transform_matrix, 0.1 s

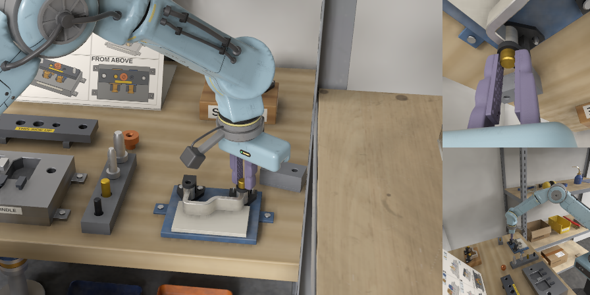R 490 -442 60, 7 -3 -100, 51 86 1, 12. Camera -438 -496 719, 83 8 -55, 10 -100 1
matrix: -0.855 0.514 0.068 0.490 0.513 0.858 -0.027 -0.442 -0.072 0.012 -0.997 0.060; gripper: 0.012

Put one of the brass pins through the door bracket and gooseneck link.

matrix: -0.856 0.513 0.068 0.490 0.513 0.858 -0.026 -0.442 -0.072 0.013 -0.997 0.058; gripper: 0.024
